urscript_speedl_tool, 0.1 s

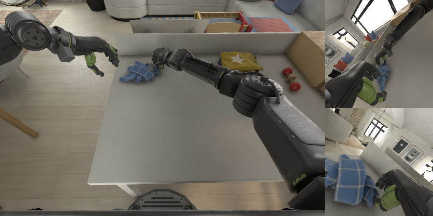R -25 496 625, -16 93 34, -40 -38 84, 29, tips 15 25 124, 21 69 126, 4 69 126, -13 69 121, -28 71 109. L -188 346 422, 12 98 13, -68 18 -71, 45, tips 15 -17 124, 21 -76 125, 4 -77 125, -13 -77 122, -28 -80 109. Base. Head 0 54. Camera 1376, 0 81 59, 100 0 0

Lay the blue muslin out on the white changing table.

speedl(in_tool([0.014, 0.008, -0.005, 0.00, 0.00, 0.00]), a=5) # right
rq_move(203) # right
set_thumb([0.000, 0.000, 0.000]) # right
set_index([0.000, -0.014, 0.001]) # right
set_middle([0.000, -0.014, 0.001]) # right
set_ring([0.000, -0.012, 0.000]) # right
set_little([-0.001, -0.012, 0.000]) # right
speedl(in_tool([0.000, 0.000, 0.000, 0.00, 0.00, 0.00]), a=5) # left
rq_move(135) # left
set_thumb([0.000, 0.000, 0.000]) # left
set_index([0.000, 0.000, 0.000]) # left
set_middle([0.000, 0.000, 0.000]) # left
set_ring([0.000, 0.000, 0.000]) # left
set_little([0.000, 0.000, 0.000]) # left
set_base([0.000, 0.000, 0.00])
set_head([0.00, 0.00])
